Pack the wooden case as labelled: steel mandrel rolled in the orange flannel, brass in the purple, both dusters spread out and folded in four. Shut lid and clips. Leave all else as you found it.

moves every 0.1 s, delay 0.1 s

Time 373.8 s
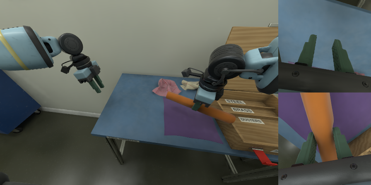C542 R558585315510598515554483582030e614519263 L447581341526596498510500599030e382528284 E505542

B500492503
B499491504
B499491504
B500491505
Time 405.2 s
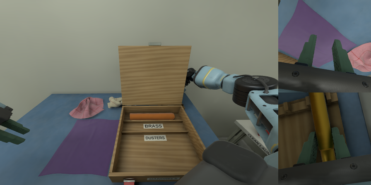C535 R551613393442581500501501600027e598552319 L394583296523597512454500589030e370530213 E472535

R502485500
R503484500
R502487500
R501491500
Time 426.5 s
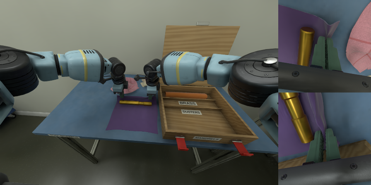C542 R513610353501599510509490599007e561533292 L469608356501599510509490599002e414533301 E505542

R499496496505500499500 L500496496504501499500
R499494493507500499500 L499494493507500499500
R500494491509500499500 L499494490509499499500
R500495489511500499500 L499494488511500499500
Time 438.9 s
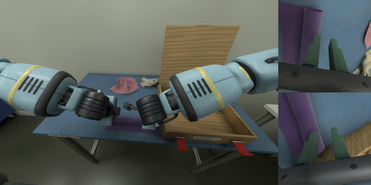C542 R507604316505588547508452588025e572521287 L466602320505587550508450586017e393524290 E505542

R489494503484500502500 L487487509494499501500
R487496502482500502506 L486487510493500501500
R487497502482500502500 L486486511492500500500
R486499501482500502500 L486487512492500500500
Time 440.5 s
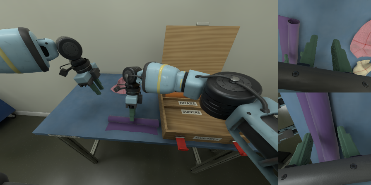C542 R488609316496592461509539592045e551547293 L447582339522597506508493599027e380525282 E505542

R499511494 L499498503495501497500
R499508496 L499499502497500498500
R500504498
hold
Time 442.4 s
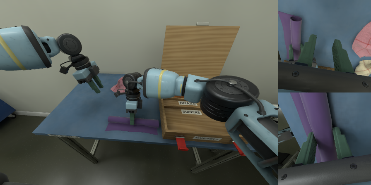C542 R488614314497593463509537593031e553548293 L446581340526597498509499600030e382527284 E505542

R501499506512500499500e506484500
R501499508514500499500
R500498509515500499500
R500498511515500499500
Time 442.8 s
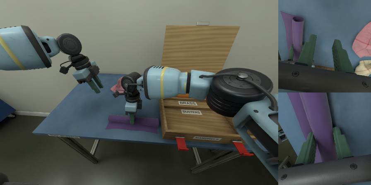C542 R488614316498598478509522597031e555543293 L446581340526597498509500600030e382527284 E505542

R500498513515500499500
R500498514515500498500
R500498515516500498500
R500498515516500499500
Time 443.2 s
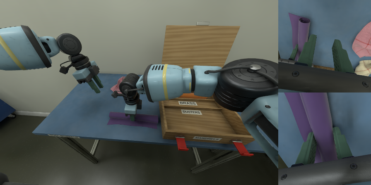C542 R488614322501600504509496599031e555536292 L446581340526597498509500600030e382527283 E505542

R500498516515500499500
R501497517515500498500
R501497518515500498500
R500498517514499499500
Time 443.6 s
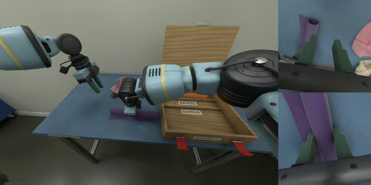C542 R488614328503597525509475596030e554533292 L446581340526597498509500600030e382527283 E505542

R500499515513499499500
R501499511510500499500
R500499508507500499500
R500499505504500500500
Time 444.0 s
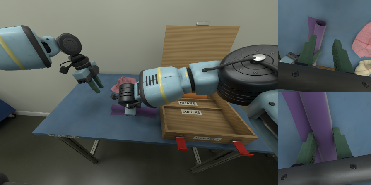C542 R488614335504591542508458590030e552531291 L446581340526597498509499600030e382527283 E505542

R500500502502500500510
R501500501501500500507
R501500501500500500511
R501501501
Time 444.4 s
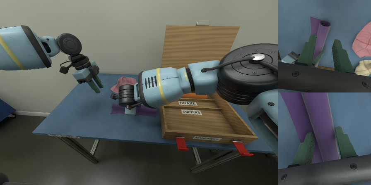C542 R488613336504589546508454588038e552531291 L446581340526597498509499600030e382527284 E505542

R501501500
R500497498
R500493496
R500487496
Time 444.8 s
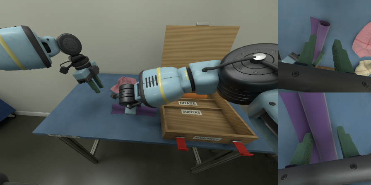C542 R488613336504589546508454589044e552531291 L446581340526597498509500600030e382527284 E505542

R499486496e500488497
R499491498
R500497500
hold
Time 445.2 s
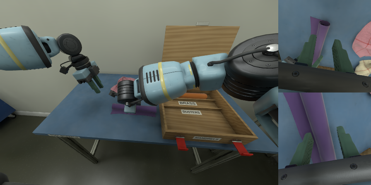C542 R488608335504589546508454588044e552527290 L446581341526597498509499600030e382527284 E505542

hold
R500495503
R500490506502500500500
R501486511503500499500
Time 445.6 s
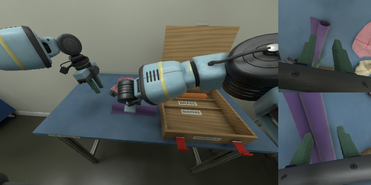C542 R488606336504589546508454588044e553526290 L446581341526597498509499600030e382527284 E505542

R502487515504500499500
R502493521
R503499525
R502505524
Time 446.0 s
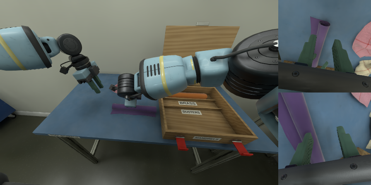C542 R489603344505587550508450586044e552527290 L446581341526597498509499600030e382527284 E505542

R502509520
R501514514501500500500
R501518509
R500518504
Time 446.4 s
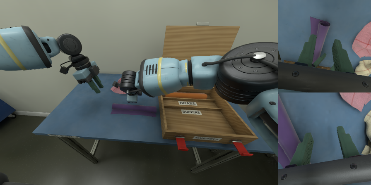C542 R490606351505587550508450586044e551531291 L446581341526597498509499600030e382527284 E505542

R500514501
R500508499
R500503497
R499500494
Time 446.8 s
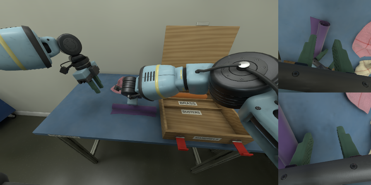C542 R490612352505586550508450586044e550535292 L446581340526597498509499600030e382527284 E505542

R500499492
R499497490
R499495488
R499494488
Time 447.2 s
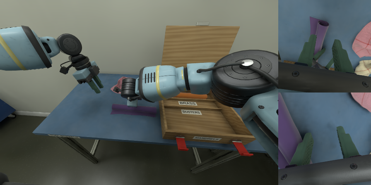C542 R489611348505586550508450586044e551533291 L446581340526597498509499600030e382527284 E505542

R499494488
R499495488e500491498
R499494488e500490497 Le501497500
R499494488499500500500
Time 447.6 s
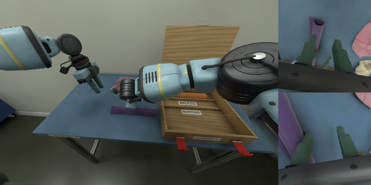C542 R489609343505586550508449586044e551530291 L446581340526597498509500600030e382527284 E505542

R499495488
R499496489498500500500
R498496488496500500500
R498498488496500501500
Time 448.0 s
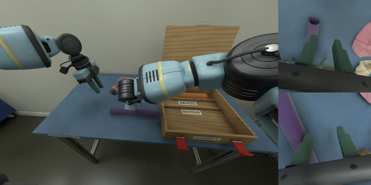C542 R489607338505587549508451587044e552527290 L446581340526597498509500600030e382526283 E505542

R499499489497500501500
R499500491496500500500
R499500492496500500500
R499498495497500500500
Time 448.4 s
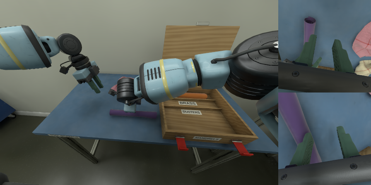C542 R488606334504590544508456589044e553526290 L446581340526597498509499600030e382526283 E505542

R500495498498500500500
R500494500
R500495500
hold
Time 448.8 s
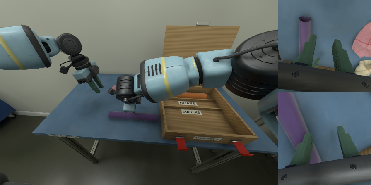C542 R488604332504591541508459591044e554525290 L446581340526597498509500600030e382526283 E505542

hold
hold
hold
R500500496497500501500
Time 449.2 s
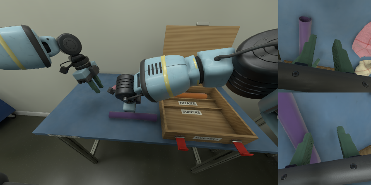C542 R488603332504591541508459591044e554525290 L446581340526597498509499600030e382526283 E505542

R499501492494500501503
R499502488491500501500
R499502485489500501500
R498502483487501501500
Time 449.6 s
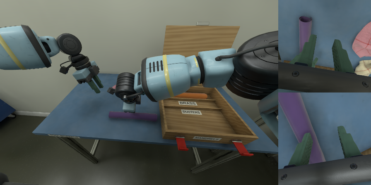C542 R488604329503594534508466594047e555526290 L446581340526597498509499600030e382526283 E505542

R498503483485501501503
R498503487486500501500
R499503492487500501500
R500505496492500501500
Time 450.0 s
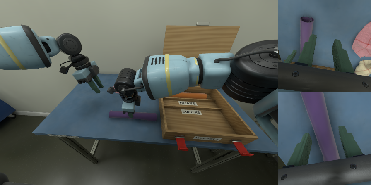C542 R487605322502599514509486599050e556530291 L446581340526597498509499600030e382526283 E505542

R500508498
R501511500
R500513501e497505501
R500515501e497505501
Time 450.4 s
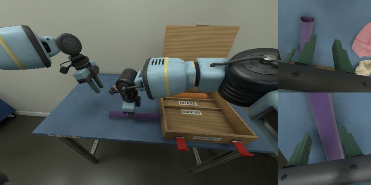C542 R487609322501600507509493599050e555534292 L446581340526597498509499600030e382526283 E505542

R500515501
R501512501
R500508501
R500504501
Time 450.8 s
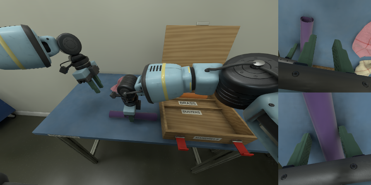C542 R487614322501600507509493599050e555536292 L446581340526597498509499600030e382526283 E505542

hold
hold
R500500500500500500488
hold
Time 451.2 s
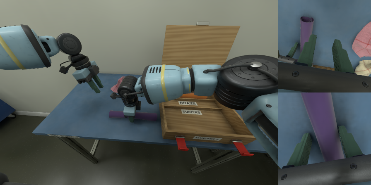C542 R487615322501600507509493599050e555536292 L446581340526597498509499600030e382526283 E505542

hold
hold
R500500499500500500462
hold
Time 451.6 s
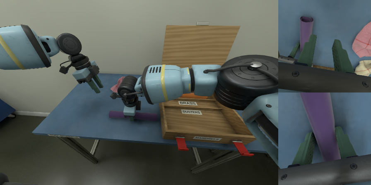C542 R487615322501600507509493599031e555536292 L446581340526597498509500600030e382526283 E505542

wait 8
R500498500
R500496501
R500492502
R500487503
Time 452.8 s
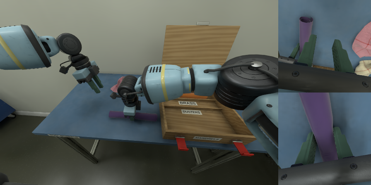C542 R487614322501600507509493599031e555536292 L446581340526597498509500600030e382526283 E505542

R500485503
R500483503
R500484503
R500486503
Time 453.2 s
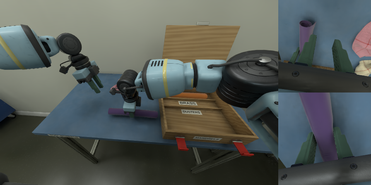C542 R487608323501600507510493599031e555534292 L446581340526597498509499600030e382526283 E505542

R500489502
R500492501
hold
R500498500
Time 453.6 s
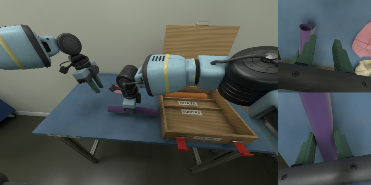C542 R487605324501600507509493599031e555532291 L446581340526597498509500600030e382526283 E505542

R500498500
hold
R500497500
R500492501
R500486502499500500500
R501480504
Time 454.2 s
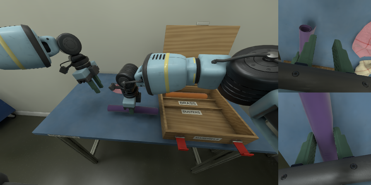C542 R487603325501600507509493599031e555531291 L446581340526597498509500600030e382526283 E505542

R502476505499500500500
R503474507499500500500
R505475508498500500500
R507480509498500500500
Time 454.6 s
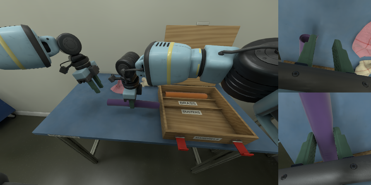C542 R488593327501600505509495599031e555528291 L446581340526597498509500600030e382526283 E505542

R512486509498500500500
R522489510497499500500
R533489511496499500500e521495498
R542491511496500500500
